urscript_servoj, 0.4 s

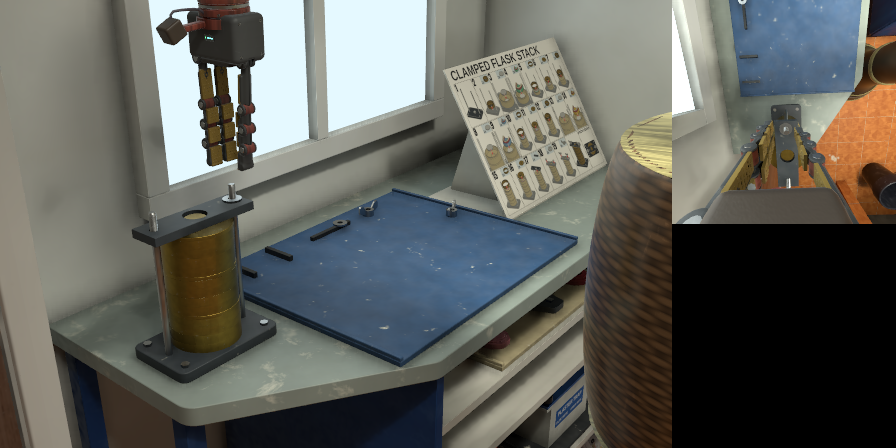R joints -21 27 29 80 0 42 106, 627 233 259, 2 1 -100, -100 -8 -2, 33. Torso joints 445. Base. Camera -200 819 568, 68 -63 -38, -69 -73 -3
servoj([-0.3697, 0.4798, 0.5107, 1.3930, 0.0028, 0.7339, 1.8551])
rq_move(191)
set_torso([0.445])
set_base([0.000, 0.000, 0.0000])

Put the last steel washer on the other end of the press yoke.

servoj([-0.2356, 0.5065, 0.4961, 1.3596, 0.0056, 0.7627, 1.7187])
rq_move(181)
set_base([0.000, 0.000, 0.0001])
